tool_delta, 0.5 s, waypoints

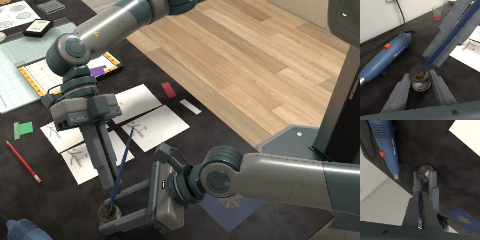R -133 555 413, 33 64 -69, 56 46 69, 8. L -141 626 382, -82 57 2, 3 0 100, 46. Camera 1399, 0 69 72, 100 0 0

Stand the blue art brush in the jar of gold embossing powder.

R500500500500500500559 L499500501500500500494
